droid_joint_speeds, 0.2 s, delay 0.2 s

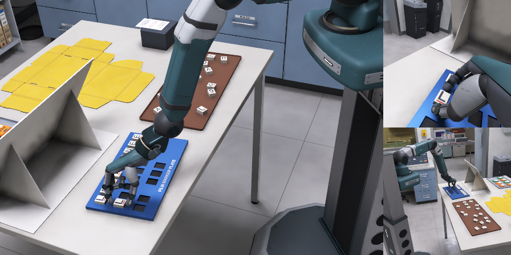R joints -7 75 85 -27 44, 700 119 27, 22 45 -87, 90 -44 0, 20, tips 16 22 124, 15 69 125, 7 44 65. Torso joints 788. Base. Camera 689 1049 937, -16 -78 -61, -97 23 -5

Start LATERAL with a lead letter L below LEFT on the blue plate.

[0.01, -0.16, 0.15, 0.01, -0.01, 0.76, -0.005, 0.002, 0.000, 0.001, 0.006, -0.001, 0.000, -0.005, 0.008, 0.000, 0.000, 0.000, 0.00]
